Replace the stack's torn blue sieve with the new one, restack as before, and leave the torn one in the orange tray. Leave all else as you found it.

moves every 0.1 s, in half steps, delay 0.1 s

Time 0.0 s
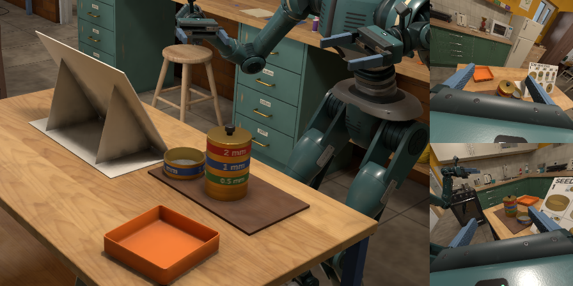C525 R498622688528506404404495472110e536661774 L568597582407515465464491593110e668645606

hold
B505499503
B517498512
B533497523
B546496531
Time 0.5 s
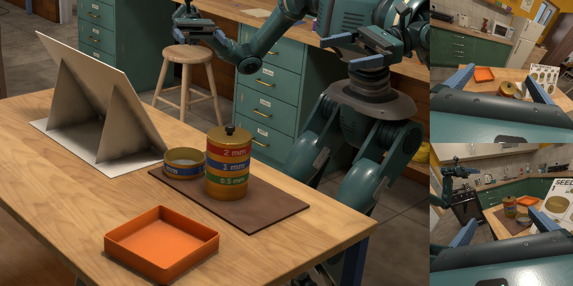C525 R495622683530506405405495469110e532661772 L567596579408514463462491592110e667645605

B552495535
B551495535
B543496530
B530497521
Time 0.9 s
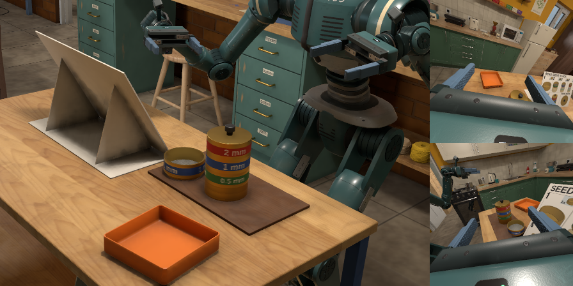C525 R479623660540506409409495460110e509661753 L562597563412515454452491587110e659645600

B513499509
hold
hold
hold
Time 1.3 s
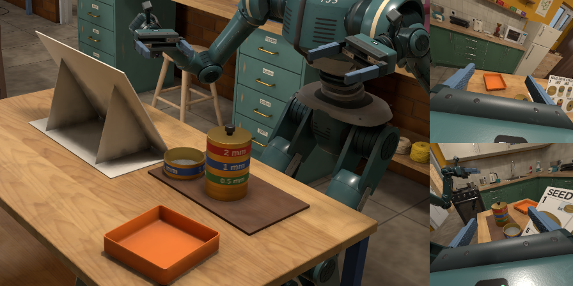C525 R476622654543506410410495457110e500661745 L561597560414514452450490586110e656645598

hold
hold
hold
R500504500 L500502500
R500514500e500514500 L500514500e500514500
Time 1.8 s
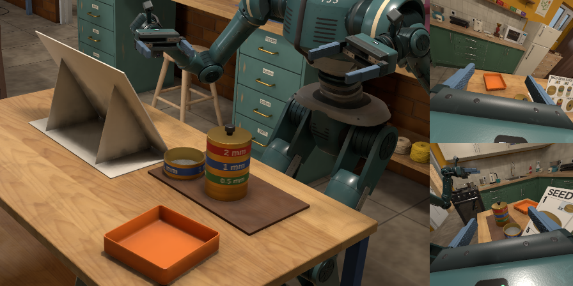C525 R476622654542506410410495457110e500661745 L561597560414515452450491586110e657645598

R500528500e498530499 L500528500e500528500
R500540500e500540500 L500542500e499542502
R500550500e504544502 L500550500e500550509
R500552500e504544502 L500550500e500548509
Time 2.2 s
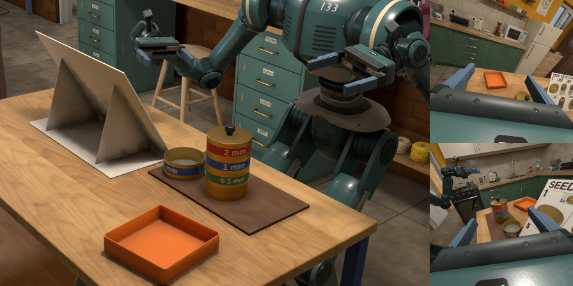C525 R476630654542506410410495457110e501666745 L561604560414515452450490586110e656651599

R500542500e500540500 L500542500e499542502
R500538500e498540499 L500540500e501538498
R500540500e498542499 L500540500e501540498
R500542500e500542500 L500542500e500542500
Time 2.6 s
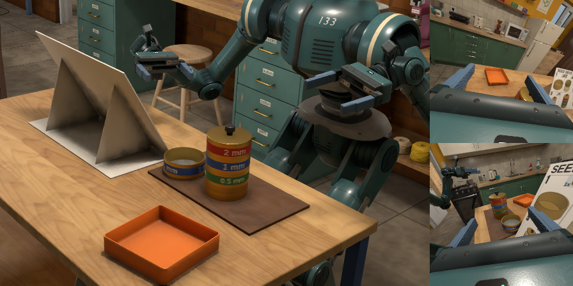C525 R476640654542506410410495457110e501675745 L561614560414515452450491586110e657661600

R500542500e500540500 L500542500e500542500
R500540500e498540499 L500540500e501540498
R500532500e494540498 L500532500e500534491
R500516500e493526497 L500516500e498520488
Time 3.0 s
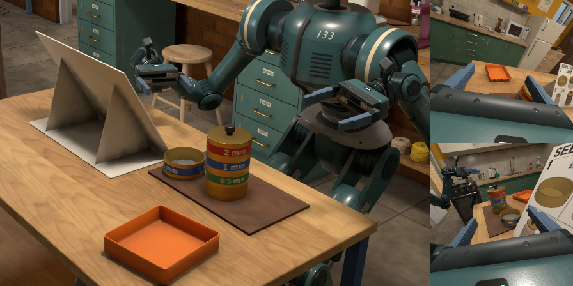C525 R476649654542506410410495457110e501685745 L561623560414515452450490586110e657670600

hold
L500500500
hold
hold
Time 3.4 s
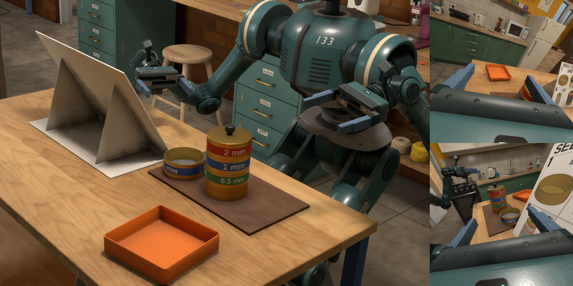C525 R476649654542506410410495457110e500688745 L561624560414515452450491586110e656672598

R501500498
R507496490504502500500
R513492480511506500500
R521486466519510502500
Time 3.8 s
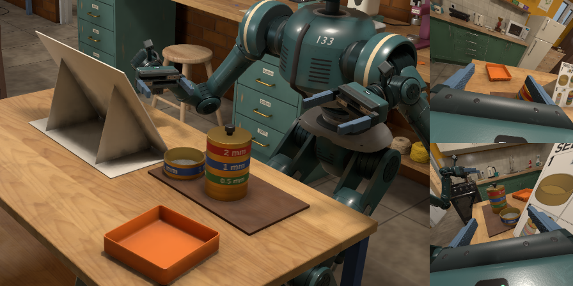C525 R477649653542507409409496458110e500688745 L561624560414515452450491586110e656672598

R528478451524514504500
R534474441529516504500
R538472438530516502500e444460454
R541472435531518503500e443456431
